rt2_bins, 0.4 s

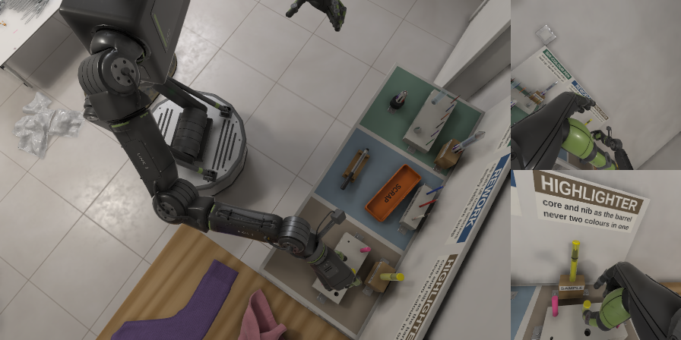R 656 -486 108, 47 15 -87, 63 -75 21, 27, tips 15 17 125, 15 75 126, 6 43 75, -10 40 66, -22 39 60. L 438 68 325, -11 -99 13, -98 9 -18, 96, tips 15 12 123, 21 -106 124, 4 -106 125, -13 -107 122, -28 -104 102. Base. Camera 421 -550 1061, -6 27 -96, 98 20 0

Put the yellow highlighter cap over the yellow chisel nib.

0 136 123 115 168 118 124 192 128 128 128 128 129 127 128 128 127 128 128 128 129 128 128 128 128 128 128 128 128 0 128 128 128 128 128 128 128 128 128 128 128 128 128 128 128 128 128 128
